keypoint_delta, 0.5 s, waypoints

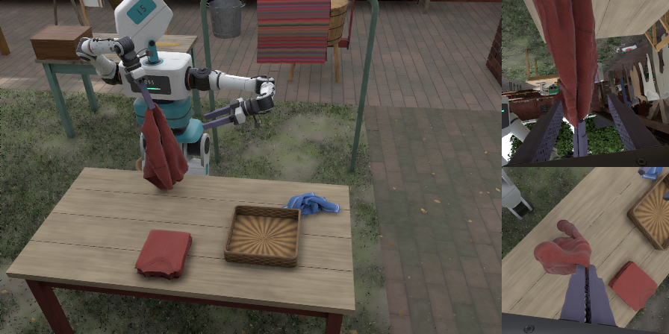R -439 851 1566, 26 96 -11, 45 -22 -87, 3. L -209 911 1527, -95 33 1, -1 0 -100, 66. Base. Camera 2106, -2 60 80, 100 3 0

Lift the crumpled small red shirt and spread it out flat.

R508503500499500513487503499 L490485502499497506500498497 B500500500
